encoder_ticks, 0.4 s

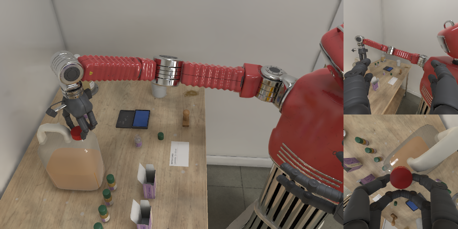R joints 100 48 -67 44 -107 111 -103, 596 -543 266, 4 0 -100, 12 -99 0, 38, tips 18 -26 146, 18 29 146, -18 5 139, -18 -5 139. L joints 65 22 -11 110 -54 82 -107, 363 59 491, -33 -94 -7, -95 33 1, 126, tips 18 74 147, 18 -74 147, -18 -74 147, -18 74 147. Torso joints 448. Camera 806 134 967, -47 -54 -70, -75 66 0
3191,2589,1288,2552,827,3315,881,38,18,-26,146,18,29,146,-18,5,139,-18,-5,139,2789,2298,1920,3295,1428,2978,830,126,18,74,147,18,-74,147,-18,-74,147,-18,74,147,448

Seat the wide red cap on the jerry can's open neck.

3186,2586,1287,2550,824,3316,927,24,18,12,127,18,-25,115,-18,-21,122,-18,21,122,2790,2297,1919,3294,1428,2978,830,126,18,74,147,18,-74,147,-18,-74,147,-18,74,147,448
